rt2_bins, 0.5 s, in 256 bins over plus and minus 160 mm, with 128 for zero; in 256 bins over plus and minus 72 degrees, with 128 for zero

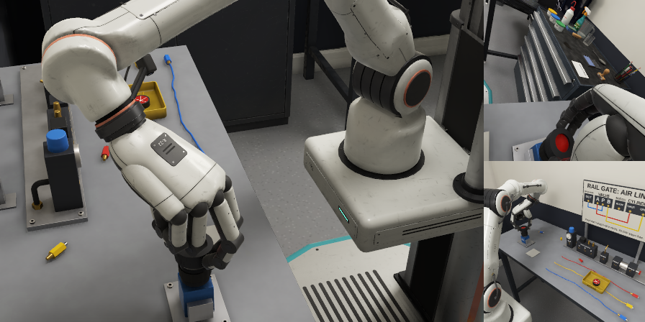R 523 312 129, -1 -1 -100, -70 72 0, 46, tips 21 34 176, 34 100 178, 9 100 178, -14 57 91, -30 56 82. Camera 677 1017 786, -25 -77 -59, -95 30 0

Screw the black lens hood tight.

0 127 128 128 128 128 43 199 128 129 128 128 127 128 128 127 128 128 129 123 128 130 124
